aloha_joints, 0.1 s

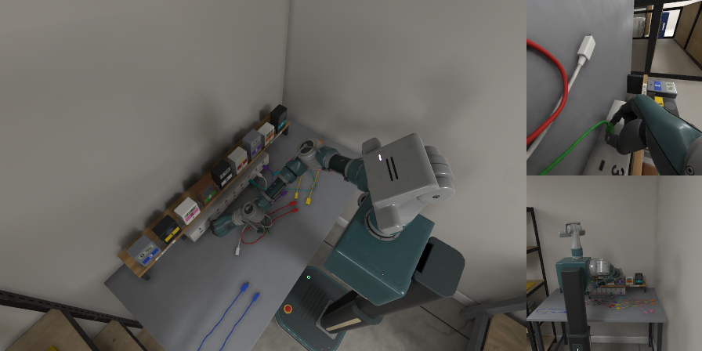R joints 62 18 -109 84 -11 -29 27, 564 123 35, 76 0 -65, -1 100 -1, 4, tips 16 34 124, 17 61 125, 7 45 63, -10 43 56, -22 41 51. Torso joints 809. Base. Camera 120 353 1119, 34 -44 -83, -79 -61 0
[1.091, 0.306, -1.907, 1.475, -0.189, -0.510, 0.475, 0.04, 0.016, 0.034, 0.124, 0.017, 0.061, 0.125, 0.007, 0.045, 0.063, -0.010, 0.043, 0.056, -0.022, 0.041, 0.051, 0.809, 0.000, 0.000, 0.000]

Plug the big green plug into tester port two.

[1.098, 0.308, -1.903, 1.452, -0.191, -0.472, 0.473, 0.00, 0.020, 0.068, 0.107, 0.022, 0.029, 0.108, 0.007, 0.045, 0.063, -0.010, 0.043, 0.057, -0.021, 0.041, 0.052, 0.809, 0.000, 0.000, 0.000]
